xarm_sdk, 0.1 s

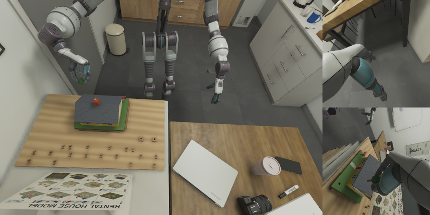R 325 -533 966, 61 -13 -78, 24 97 2, 12, tips 21 35 153, 23 80 154, 9 55 79. L 304 390 621, -14 -9 -99, -99 -3 15, 119, tips 22 14 152, 30 -130 154, 6 -130 154. Base. Camera 964 -267 1661, -49 17 -85, 20 98 8
right.set_servo_cartesian([325.0, -533.5, 965.8, 178.4, 38.7, 165.3])
right.set_gripper_position(89)
right.move_thumb(21.5, 34.7, 152.6)
right.move_index(23.2, 79.9, 154.4)
right.move_middle(9.0, 55.0, 79.5)
left.set_servo_cartesian([303.6, 390.4, 620.6, 171.6, -5.0, -87.5])
left.set_gripper_position(850)
left.move_thumb(21.5, 13.6, 151.9)
left.move_index(29.9, -129.6, 153.6)
left.move_middle(5.8, -130.1, 154.5)
base.move(0.0, 0.0, 0.0)

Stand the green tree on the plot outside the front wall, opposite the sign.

right.set_servo_cartesian([306.4, -551.9, 914.9, 178.7, 39.1, 165.3])
right.set_gripper_position(0)
right.move_thumb(22.4, 43.1, 150.7)
right.move_index(24.2, 71.9, 152.5)
right.move_middle(9.0, 55.1, 79.4)
left.set_servo_cartesian([303.9, 390.4, 620.5, 171.5, -4.9, -87.5])
